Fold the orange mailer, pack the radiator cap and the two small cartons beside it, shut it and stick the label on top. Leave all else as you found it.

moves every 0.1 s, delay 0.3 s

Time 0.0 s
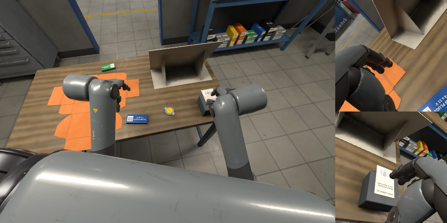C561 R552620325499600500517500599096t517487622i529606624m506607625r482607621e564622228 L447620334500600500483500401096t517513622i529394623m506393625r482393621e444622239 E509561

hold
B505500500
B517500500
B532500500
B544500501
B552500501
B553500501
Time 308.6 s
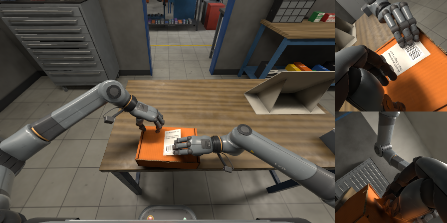C549 R509624305423561518436426478000t517541623i524554624m506552624r487548620e618589242 L482616327505600500400505504039t517481624i526426625m506425625r485425621e390584278 E500549

R500500500 L517506499500500502500
L525509498500500503500
L527509498500500504500
L522510499500500503500
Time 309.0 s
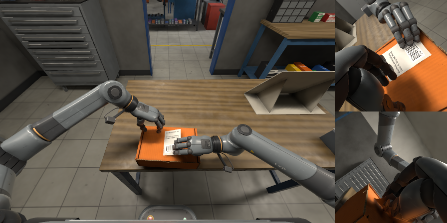C549 R509624305423561518436426478000t517541623i524554624m506551624r487548620e618589242 L484617327505600500400505504040t517481624i526425625m506425625r485425621e390584279 E500549

L512513499501500502500
L503513499501500501500
L500511500500500501500
L500509500
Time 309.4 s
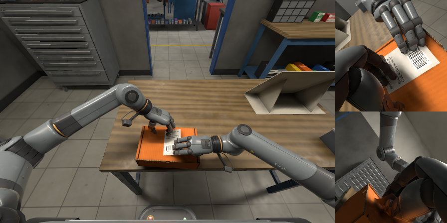C549 R509624305423561518436426478000t517541623i524554624m506552624r487548620e617589242 L494621327500600500400500504040t517481624i526425625m506425625r485425621e397586285 E500549

L500510500m500499501
L499511500m500498501
Lm500497501
Lm500496501
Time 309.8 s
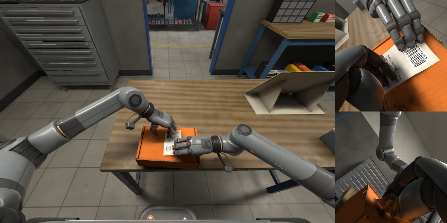C549 R509624306423561518436426478000t517541623i524554624m506551624r487548620e618589242 L495624327499600500400499504038t517481624i526426624m506427624r485425621e398587286 E500549

Li500497501m500496502
Lm500495502
Rt501508497i500495498m500497499r500499500 Lt500500499
R499499500t501500500i500499500m500499500r500499500 Lm500494502
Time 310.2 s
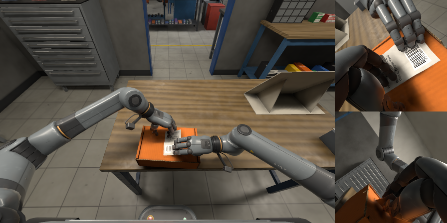C549 R509624306423561518436426478000t517541623i524554624m506551624r487548620e618589243 L495624327500600500400500504038t517482624i526427624m506427624r485425621e398588286 E500549

R498498500t500499500i500501500m500501500r500501500
R499497500t500499500i500502500m500502500r500502500 Li500496500
R500497500t500498500i500503500m500503500r500503500 Li500496501m500493503
R502498499t500498500i500503500m500504500r500504500 Lt500500501i500496501
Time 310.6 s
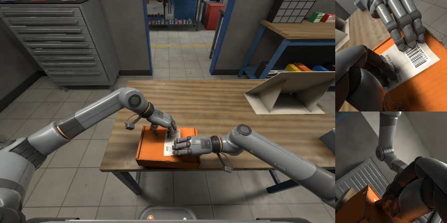C549 R508623305423561518436426478000t517540623i524554624m506552624r487548621e618589243 L495624327500600500400500504038t517482623i526426624m506427624r485425621e398588286 E500549

R504498498t501492499i501509500m500510500r499511500 Li500496501m500492503
R506498497500500500500t502486499i501514500m500515500r499516501 Li500495501
R508498496t503480498i502518500m500515500r498518501e501499489
R509497496t504480498i501514501m500515501r498518500e500501486 Lm500493503
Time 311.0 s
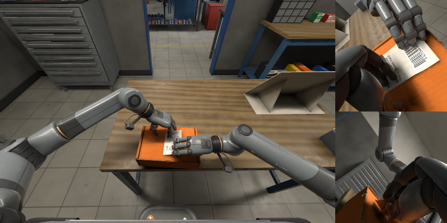C549 R508622305423561518436426478004t515536624i524557624m506554624r487551620e618588242 L495624327501600501400500504039t517482623i526426625m506427624r485425621e398588286 E500549

R512498497t504483498i501507500r499511500e502498487
R514500498t503487499i500502500m500506500r499507500 Li500501500m500497503
R514501499 Lt500500499m500497502
R516503499t502493501e499502484 Li500502499
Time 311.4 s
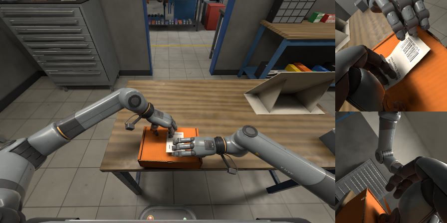C549 R511621303423561518437426478043t517516622i526577625m506574625r485574621e619588239 L495624327501600501400501504043t517481624i526422625m506422624r485425621e398588286 E500549

R523497498t501494501e499500478 Lm500497502
R533485497t501495501e499497471 Li500503499m500498502
R536479499498503498500t499498501e498496466 Lm500498503
R534483502495508495500t498506501e501487468 Li500502500m500498503
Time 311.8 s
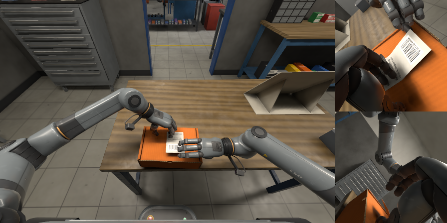C549 R518620301423561518436426478048t518513621i526577624m506578624r485578621e619586233 L495624327501600501400501504042t517481623i526422625m506423624r485425621e398588286 E500549

R532489505492512493500t498507501e505476474
R530492507491514493500e506471479 Lm500498503
R529493509491514493500e505472482
R529494509491514492500t500502500e503472483
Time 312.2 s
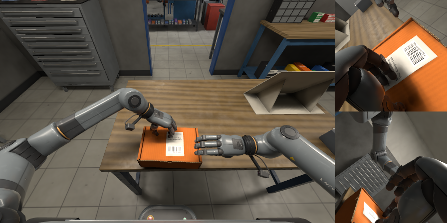C549 R533613301428566522431429487050t518511623i526577624m506578624r485578621e619583220 L495624327501600501400501504041t517482623i526425624m506424624r485425621e398588286 E500549

R529494509491514492500e501474484 Lm500498503
R528494509491514493500 Lm500499503
R528494509491514493500e497486484
R529494509491515492500e495490484
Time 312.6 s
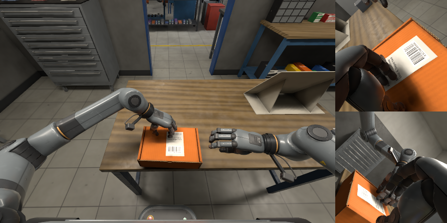C549 R547610303441577526423437512046t517515623i526577624m506578624r485578621e621570211 L495624327501600501400501504040t517481623i526426624m506424624r485425621e398588286 E500549

R529494510491515492500e496490486 Lm500499503
R528494509491514492500e497489490
R522496508493511494500e498493493 Lt500500501m500499503
R510499505497505497500e499498497
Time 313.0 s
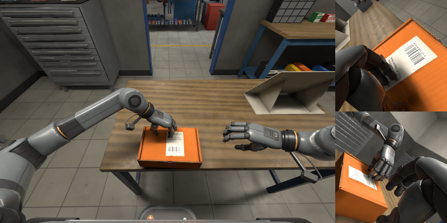C549 R561607306456586526423449538045t517516623i526577624m506578624r485578621e620563204 L495624327501600501400501504040t517481623i526426624m506424625r485425621e398588286 E500549

Re500500499
hold
Lm500499502
hold
